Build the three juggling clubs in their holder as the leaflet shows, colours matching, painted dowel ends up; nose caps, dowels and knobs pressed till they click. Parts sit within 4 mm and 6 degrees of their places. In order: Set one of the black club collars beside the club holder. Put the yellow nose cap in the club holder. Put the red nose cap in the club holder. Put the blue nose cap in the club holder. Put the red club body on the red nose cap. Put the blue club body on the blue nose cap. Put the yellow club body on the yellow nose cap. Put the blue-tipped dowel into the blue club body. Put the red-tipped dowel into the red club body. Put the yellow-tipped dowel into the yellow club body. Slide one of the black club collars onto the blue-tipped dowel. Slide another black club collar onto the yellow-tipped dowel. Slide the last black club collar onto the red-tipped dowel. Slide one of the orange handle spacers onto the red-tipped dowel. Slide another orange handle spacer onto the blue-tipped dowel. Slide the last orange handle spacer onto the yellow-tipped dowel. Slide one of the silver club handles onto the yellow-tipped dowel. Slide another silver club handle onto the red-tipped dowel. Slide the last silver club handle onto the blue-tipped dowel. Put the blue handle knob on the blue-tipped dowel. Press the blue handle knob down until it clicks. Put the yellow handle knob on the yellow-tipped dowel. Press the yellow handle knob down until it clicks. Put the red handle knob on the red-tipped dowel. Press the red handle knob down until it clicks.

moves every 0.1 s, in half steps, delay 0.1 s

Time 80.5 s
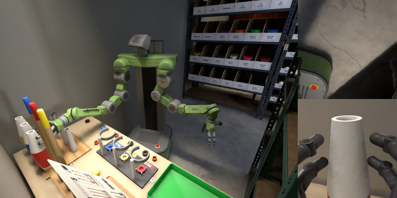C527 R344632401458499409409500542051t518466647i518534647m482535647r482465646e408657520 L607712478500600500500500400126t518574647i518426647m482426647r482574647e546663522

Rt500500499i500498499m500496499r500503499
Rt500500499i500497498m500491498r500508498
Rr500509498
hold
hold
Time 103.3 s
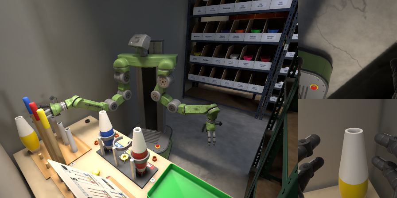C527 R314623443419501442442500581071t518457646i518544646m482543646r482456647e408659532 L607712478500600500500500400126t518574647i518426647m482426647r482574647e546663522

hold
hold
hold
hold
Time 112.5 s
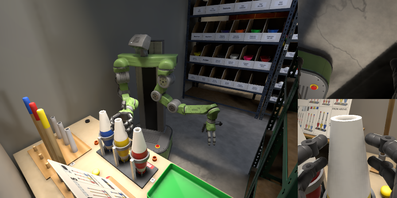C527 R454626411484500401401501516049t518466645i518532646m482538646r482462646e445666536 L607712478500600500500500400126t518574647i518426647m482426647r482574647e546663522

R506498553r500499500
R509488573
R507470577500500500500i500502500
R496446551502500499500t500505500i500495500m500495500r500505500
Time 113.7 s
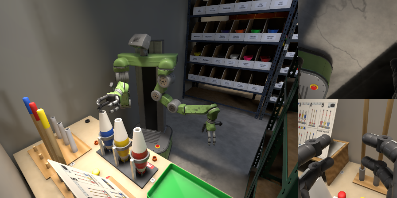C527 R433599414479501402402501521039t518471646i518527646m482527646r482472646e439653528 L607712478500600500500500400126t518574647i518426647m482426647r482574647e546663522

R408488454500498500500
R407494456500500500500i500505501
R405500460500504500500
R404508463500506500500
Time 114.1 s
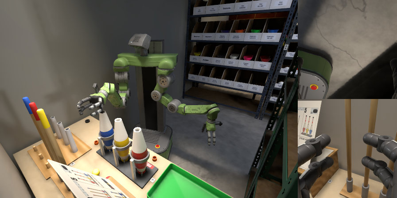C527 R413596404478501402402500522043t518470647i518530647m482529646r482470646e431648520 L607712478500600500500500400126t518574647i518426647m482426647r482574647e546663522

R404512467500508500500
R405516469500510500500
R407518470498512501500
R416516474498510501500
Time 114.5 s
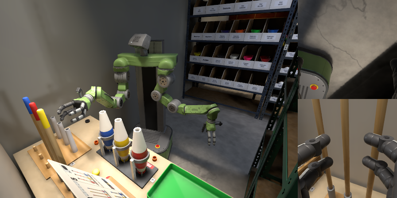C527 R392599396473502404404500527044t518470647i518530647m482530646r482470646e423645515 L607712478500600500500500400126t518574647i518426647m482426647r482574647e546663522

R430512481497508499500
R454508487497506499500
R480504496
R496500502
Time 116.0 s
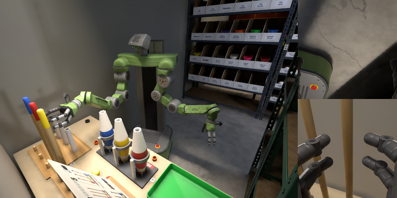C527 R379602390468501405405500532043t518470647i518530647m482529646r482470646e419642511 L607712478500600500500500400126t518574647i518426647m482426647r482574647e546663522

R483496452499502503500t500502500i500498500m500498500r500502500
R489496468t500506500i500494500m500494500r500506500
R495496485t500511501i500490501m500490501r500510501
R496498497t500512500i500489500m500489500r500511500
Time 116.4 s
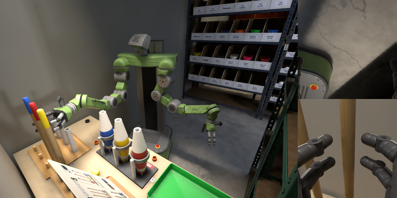C527 R376602382467500406406499533030t518477647i518523647m482523646r482477647e417638506 L607712478500600500500500400126t518574647i518426647m482426647r482574647e546663522

R498498501t500505500i500495500m500495500r500505500
Rt500505498i500493498m500493498r500507498
Rt500507498i500490497m500490497r500510497
Ri500490497
hold
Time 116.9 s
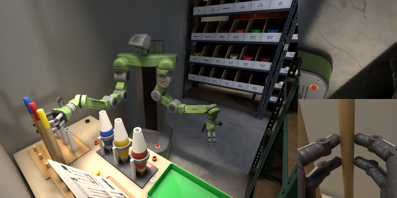C527 R376602381467500406406499533015t518485646i518516646m482516646r482485646e417638506 L607712478500600500500500400126t518574647i518426647m482426647r482574647e546663522

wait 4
R500496504
hold
hold
hold
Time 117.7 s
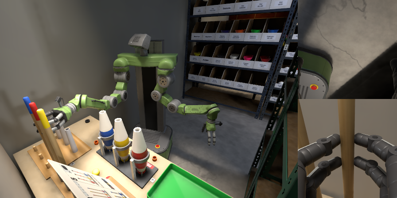C527 R376601382467500406406499533015t518485646i518516646m482516646r482485646e417638506 L607712478500600500500500400126t518574647i518426647m482426647r482574647e546663522

R498474501t500508496i500487495m500488495r500512495
R498446501499498498500t500509496i500486495m500487495r500513495
R499418503i500486494
R501406506m500487495
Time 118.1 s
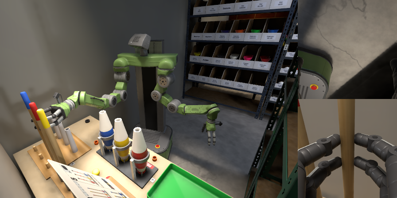C527 R376591381468500405405500532014t518485646i518515646m482515646r482485646e416632503 L607712478500600500500500400126t518574647i518426647m482426647r482574647e546663522

R513400518
R528406531
R543414546
R552426557
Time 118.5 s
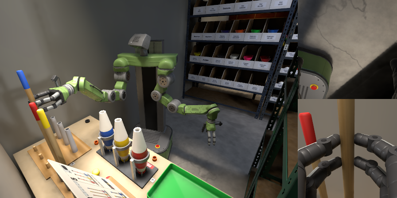C527 R381571387468500405405500532014t518485646i518515646m482515646r482485646e418622503 L607712478500600500500500400126t518574647i518426647m482426647r482574647e546663522

R557432561
R559432562500498500500
R558432563
R557432561
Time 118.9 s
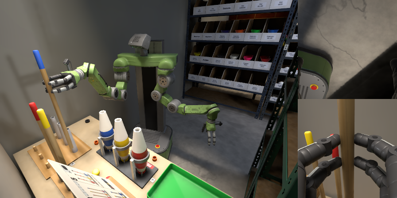C527 R394557400468500405405500532014t518485646i518515646m482515646r482485646e424618506 L607712478500600500500500400126t518574647i518426647m482426647r482574647e546663522

R556432559
R556428559
R555426558
R555424553
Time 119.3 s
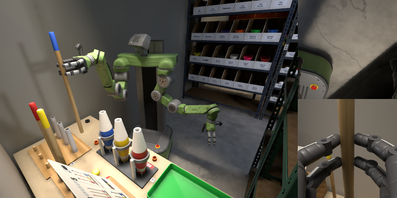C527 R407542413468500405405500532014t518485646i518515646m482515646r482485646e430610508 L607712478500600500500500400126t518574647i518426647m482426647r482574647e546663522

R556424551
R557426552500498500500
R559442556
R559460558500500500500
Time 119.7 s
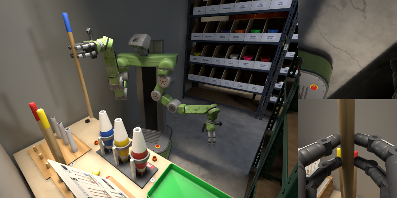C527 R420527424469500405405500531014t518485646i518515646m482515646r482485646e438599510 L607712478500600500500500400126t518574647i518426647m482426647r482574647e546663522

R551484551500502500500e543496506
R537502540500504500500e537512498
R518506523e521512497 Le502502499
hold
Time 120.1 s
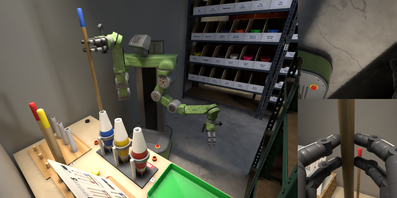C527 R428526432467500406406500533014t518485646i518515646m482515646r482485646e446600510 L607712478500600500500500400126t518574647i518426647m482426647r482574647e546664522

hold
hold
hold
R500498500
R498500501
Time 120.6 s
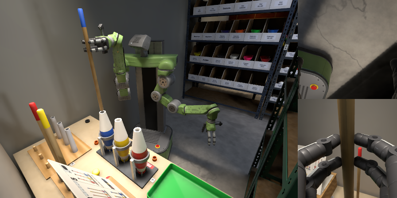C527 R428526432467500406406500533014t518485646i518515646m482515646r482485646e446600510 L607712478500600500500500400126t518574647i518426647m482426647r482574647e546663522

R498504501
R497510504
R497518504
R499536503
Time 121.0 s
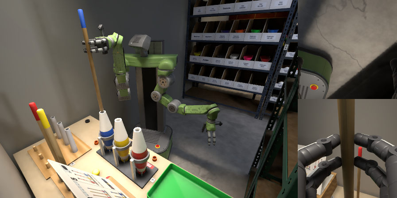C527 R428527432467500406406500533014t518485646i518515646m482515646r482485646e445602510 L607712478500600500500500400126t518574647i518426647m482426647r482574647e546663522

R499552503
R499572503
R497590504
R496600502
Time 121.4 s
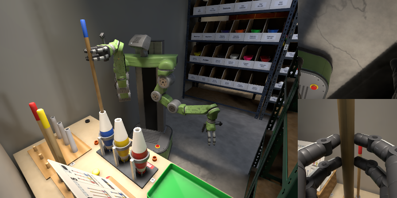C527 R428541432467500405405500533014t518485646i518515646m482515646r482485646e445617513 L607712478500600500500500400126t518574647i518426647m482426647r482574647e546663522

R498602501
R498602501
R498602501
R498602501
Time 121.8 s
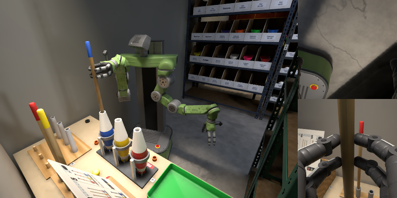C527 R428563432467499405405500533014t518485646i518515646m482515646r482485646e444637521 L607712478500600500500500400126t518574647i518426647m482426647r482574647e546663522

R498602501
R498596501
R498588501
R499574503
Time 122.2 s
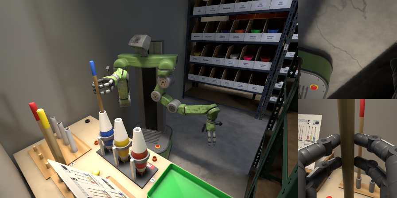C527 R428585432468500405405500532014t518485646i518515646m482515646r482485646e442653531 L607712478500600500500500400126t518574647i518426647m482426647r482574647e546663522

R499560503
R498544501
R498530501
R499514503
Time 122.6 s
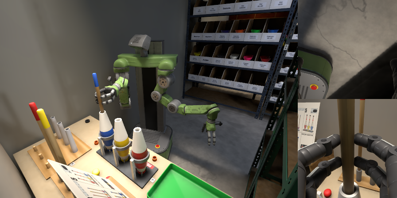C527 R428597432467500405405500533014t518485646i518515646m482515646r482485646e441660536 L607712478500600500500500400126t518574647i518426647m482426647r482574647e546663522

hold
hold
hold
R499502503t500515493i500477489m500477489r500521490
R499508503t500523488i500466481m500466481r500532482
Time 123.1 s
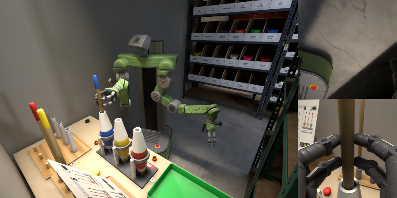C527 R428598432467500406406500533014t518485646i518515646m482515646r482485646e441660537 L607712478500600500500500400126t518574647i518426647m482426647r482574647e546663522

R499510503t500524487i500466480m500466480r500533481
R498514501i500466480m500466480r500533481
R498516501502500499500
R499518498
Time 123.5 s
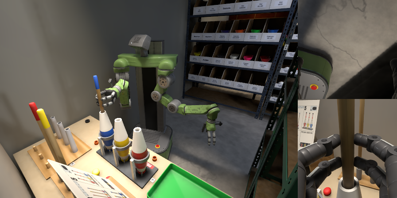C527 R428599433467499405405500533012t518486645i518514646m482514645r482486645e441661538 L607712479499600500500500400126t518574647i518426647m482426647r482574647e546663522

R498520496
R497522495
hold
Rt500524487i500465479r500534480
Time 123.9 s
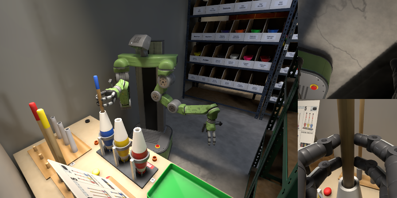C527 R428599433467498405405501533012t518486645i518514646m482515645r482486645e441661538 L607712479499600500500500400126t518574647i518426647m482426647r482574647e546663522

hold
hold
R497500499500500500500
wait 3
R499502503
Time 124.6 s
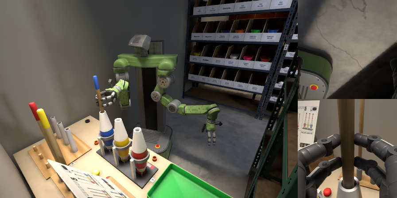C527 R428599432467498405405500533012t518486645i518514646m482515645r482486645e441661538 L607712478500600500500500400126t518574647i518426647m482426647r482574647e546663522

hold
R499498503
hold
hold
hold
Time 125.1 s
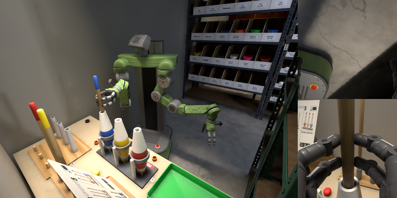C527 R428599432467499405405500533015t518484646i518516647m482516646r482485646e441661538 L607712478500600500500500400126t518574647i518426647m482426647r482574647e546663522

Rt500522489i500468482m500469483r500531483
Rt500510496i500484494m500485494r500515494
Rt500499500i500500501m500500501r500500501
Rt500499500i500501500m500501500r500499500
Rt500499500i500501500m500501500r500499500
Rt500499499i500501499m500501499r500499499
Rt500497499i500503499m500503499r500497499
Rt500493500i500507499m500507500r500493500
Ri500506500r500493501
Rt500496501m500504501
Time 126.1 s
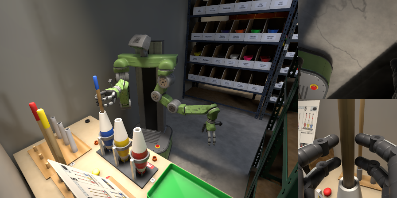C527 R428599432467499405405500533026t518479645i518521646m482521646r482480646e441661538 L607712478500600500500500400126t518574647i518426647m482426647r482574647e546663522

R499500503t500497501i500503501m500503501r500497501
R505508524502500499500t500497501i500503501m500503501r500497501
R515516553504500498500m500502500r500497500
R501502562507500496500r500498500
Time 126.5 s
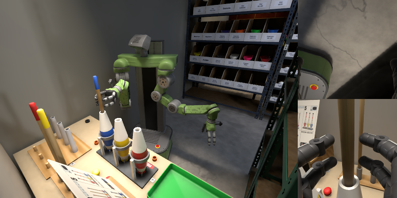C527 R430601437467500405405500533035t518475647i518525647m482525647r482475647e441663542 L607712478500600500500500400126t518574647i518426647m482426647r482574647e546663522

R475480554512498497500
R444470527513498496500t500496500i500505500m500504500r500496500e484472477
R423470493513500496500e474470446
R417478463506500499500e466478445
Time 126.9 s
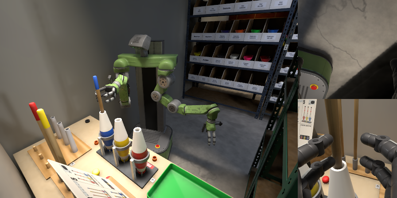C527 R422597444469508405405500532039t518472647i518528647m482527647r482472647e438658538 L607712479500600500500500400126t518574647i518426647m482426647r482574647e546663522

R419492448498500501500m500502500
R429506437492498502500
R440512427490494503500
R450516420490492503500
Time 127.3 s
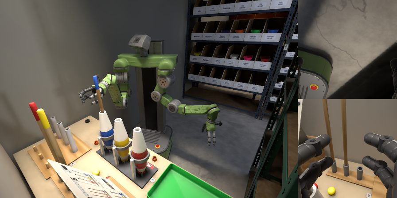C527 R406596431470507405405500530044t518470647i518530647m482530647r482470647e430657531 L607712478500600500500500400126t518574647i518426647m482426647r482574647e546663522

R459518416492492502500
R469518410496492502500
R477514407498492501500
R483514406498492501500
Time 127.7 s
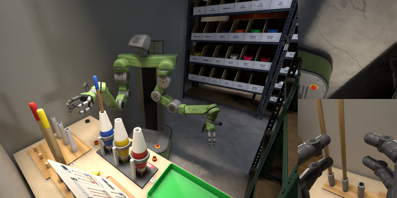C527 R398600411476503403403500524044t518470647i518530647m482530647r482470647e425653521 L607712478500600500500500400126t518574647i518426647m482426647r482574647e546663522

R485514405498492501500
R485516410497494499500
R486518413497494499500
R488516426498494501500
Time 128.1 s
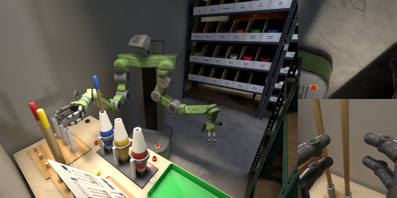C527 R394603391481503402402500519044t518470647i518530647m482530647r482470647e421647510 L607712478500600500500500400126t518574647i518426647m482426647r482574647e546663522

R491514440498496501500
R496510464
R500504487498498501500
hold
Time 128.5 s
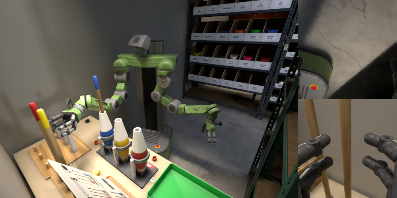C527 R392605379483502401401500517044t518470647i518530647m482530647r482470647e420644505 L607712478500600500500500400126t518574647i518426647m482426647r482574647e546663522

hold
hold
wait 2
R500500500
hold
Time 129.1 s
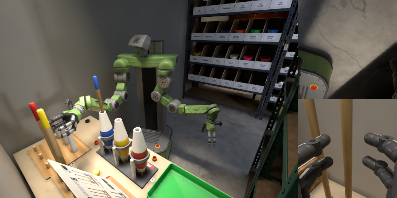C527 R392606379484502401401500516044t518470647i518530647m482530647r482470647e420644505 L607712478500600500500500400126t518574647i518426647m482426647r482574647e546663522

R501500502
hold
hold
R496486478497500499500t500501500i500498500m500499500r500502500
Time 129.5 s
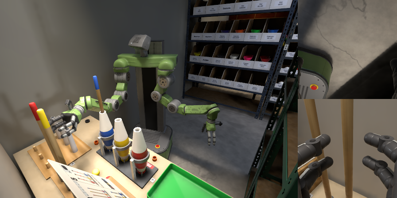C527 R393606379484502401401500516044t518470647i518530647m482530647r482470647e420644505 L607712478500600500500500400126t518574647i518426647m482426647r482574647e546663522

R491478453t500505499i500493499m500493499r500507499
R491480453498500501500t500503500i500497500m500498500r500503500
R494486470498500501500t500506500i500494500m500494500r500506500
R497490486t500510500i500490500m500490500r500509500
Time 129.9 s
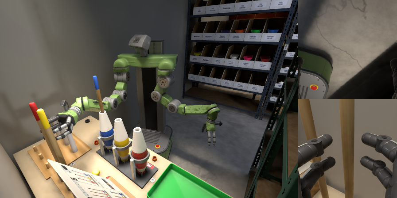C527 R391603370484500401401500516036t518474646i518526647m482526646r482474646e419636499 L607712478500600500500500400126t518574647i518426647m482426647r482574647e546663522

R498494496t500512500i500488500m500488500r500512500
R498496501t500502500i500498500m500498500r500502500
Rt500504499i500493498m500494498r500507498
Rt500506498i500491497m500491497r500509497
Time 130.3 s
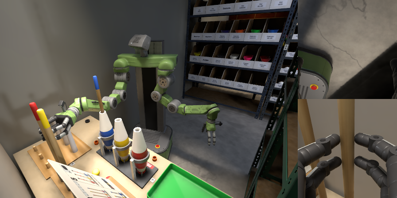C527 R391601369484500401401500516019t518483646i518518646m482518646r482483646e419635498 L607712478500600500500500400126t518574647i518426647m482426647r482574647e546663522

Rt500508498i500490497m500490497r500510497
hold
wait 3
R497498504
hold
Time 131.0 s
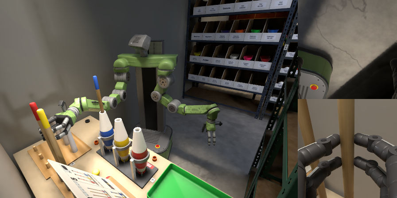C527 R391601369484500401401500516015t518485646i518515646m482516646r482485646e419636498 L607712478500600500500500400126t518574647i518426647m482426647r482574647e546663522

hold
hold
R499476503t500508496i500487495m500488495r500513495
R499450503t500509496i500486494m500487495r500514494
